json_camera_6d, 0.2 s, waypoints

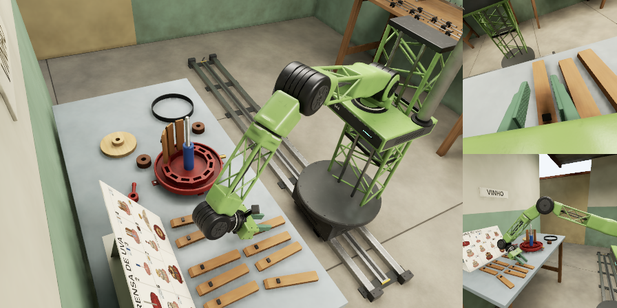R 117 231 1186, 73 16 67, 43 65 -62, 39. Base. Camera 1819, 7 -71 -70
{"arm": {"position": [0.117, 0.231, 1.186], "rotation": [0.532, -0.741, -0.411, 0.429, 0.654, -0.623], "gripper": 0.039}, "base": [0.000, 0.000, 0.000]}

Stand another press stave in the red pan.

{"arm": {"position": [0.120, 0.239, 1.198], "rotation": [0.531, -0.741, -0.411, 0.429, 0.654, -0.623], "gripper": 0.039}, "base": [0.000, 0.000, 0.000]}
